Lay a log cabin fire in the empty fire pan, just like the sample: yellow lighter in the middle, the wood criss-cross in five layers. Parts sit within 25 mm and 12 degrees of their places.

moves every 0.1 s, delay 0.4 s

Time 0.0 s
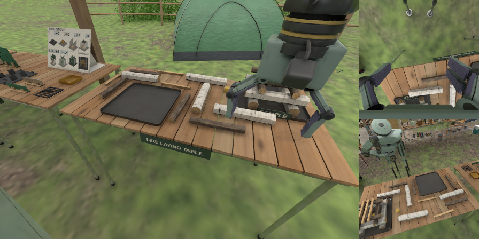C540 R542550307500600500413500550120e584533240

hold
B501501500
B504505500
B509510500
B514514500
B518519500
B521523500
B525527500
B528530500
B532534500
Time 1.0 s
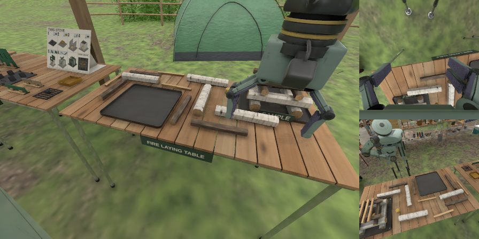C540 R542550307500600500413500550120e584533242

B534537500
B536538500
B538540499
B538541499
B539542500
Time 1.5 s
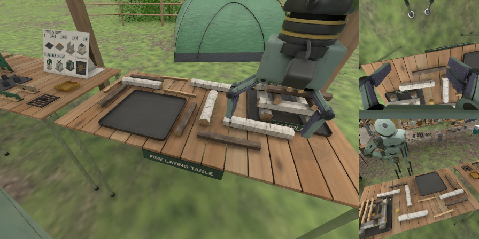C540 R542550307500600500413500550120e584533243

B540543500
B540543500
B539543500
B537540500
B536538500
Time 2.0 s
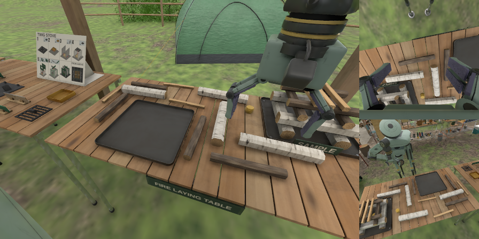C540 R542550307500600500413500550120e584533243

B533535500
B531533499
B528530499
B524526500
B521522500
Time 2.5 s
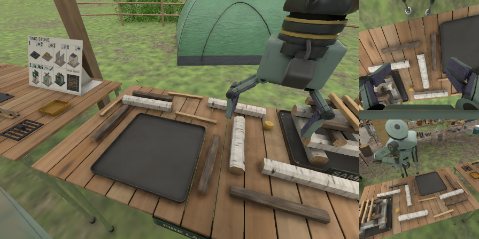C540 R542550307500600500413500550120e584533242

B517518500
B513514500
B508509500
hold
hold
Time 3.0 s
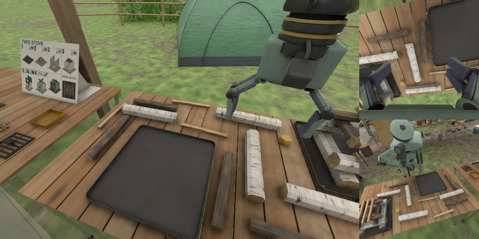C540 R542550307500600500413500550120e584533241

hold
hold
hold
R506503504500500500460
R514508508500501500460
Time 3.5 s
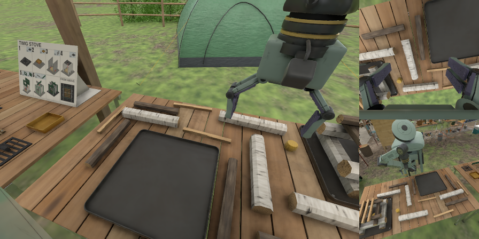C540 R542550307500600500413500550120e584533240

R525515515500502500460
R535520521500503500460e509515504
R541523525500503500460e509516505
R543524526500503499467
R542524526501503499500e505509504
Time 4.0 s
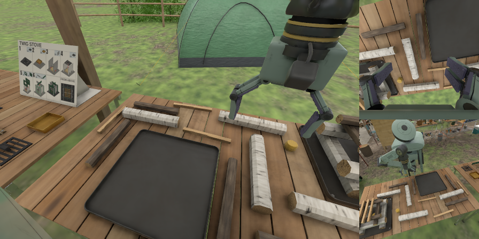C540 R546552309500600500414500551109e587536241

R542524526501503499500e501502501
R543524525501503499500e502505506
R543525526501503499500e505512511
R542526526501503499500e506514515
R541527525501503499500e506515516
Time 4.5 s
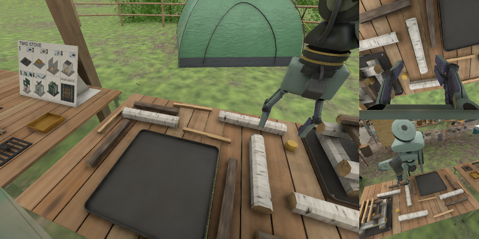C540 R569566323500600499417500556064e590543244

R542530525501503499500e505516517
R539532524501503499500
R533533520501503499500
R524530515501503499500
R515523509
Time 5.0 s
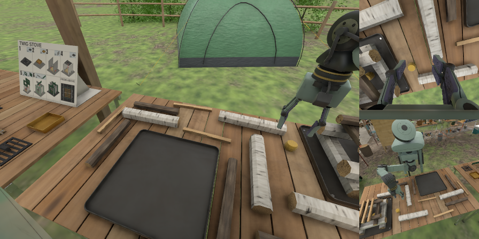C540 R592580336499600499420500561063e593550252

R506515505
R502507502
hold
R500500500500501500500
hold
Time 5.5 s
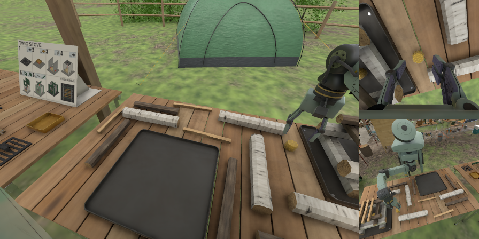C540 R606595344500600500423500564063e595557258

R500500500500500500500
R500501500
R500508499
R500517498
R500525498
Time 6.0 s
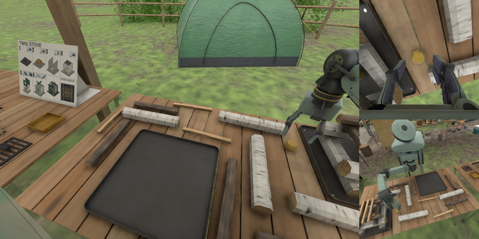C540 R606596344500600500424500564063e595558258

R500527499500500500472
R500522500
R500514500
R500506500
hold
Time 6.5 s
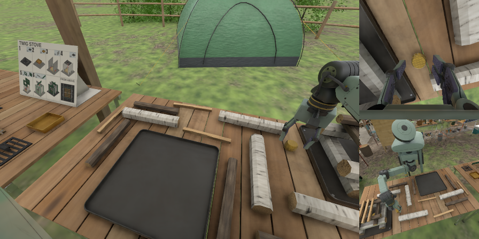C540 R606606344500600500423500564063e596562256

hold
R500500500500500500494
hold
hold
hold
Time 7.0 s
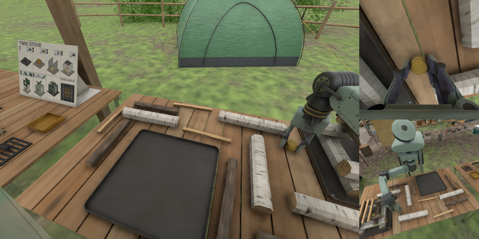C540 R606610344500600500423500564039e597564255

hold
R499492500
R496483499
R487472497
R476466494500501500500
R465470491500502500500
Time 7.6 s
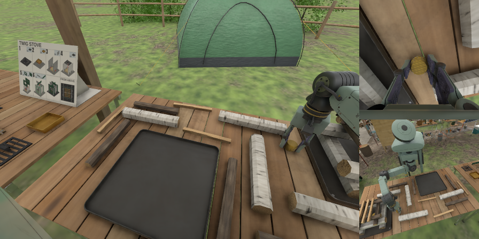C540 R606609344500600500424500564038e596564255

R456477489500502501500
R451484488499502501500
R448489488499502501500
R447494488
R447497488500502501500
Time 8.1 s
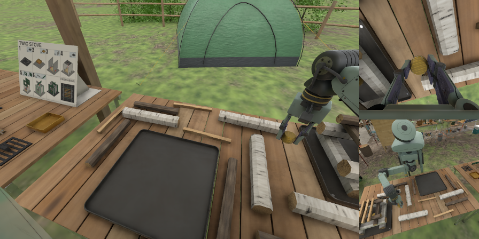C540 R591594340501600501425500566038e595556253

R447499487500502501500
R448501487499502501500e496489503
R447503488500502501500e495488507
R448504488500502501500e494489510
R447505488e493489513
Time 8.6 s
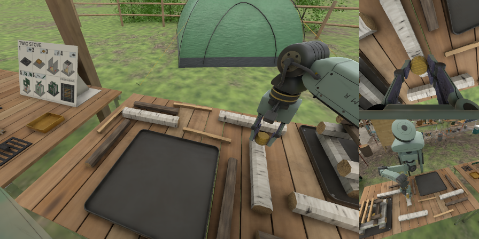C540 R563590334501600500427501569038e593550251

R448505488500502501500e496498521
R448505488e497504528
R448506489500502501500e494500530
R448507488499502501500e492503537
R447507487499502501500e488502541
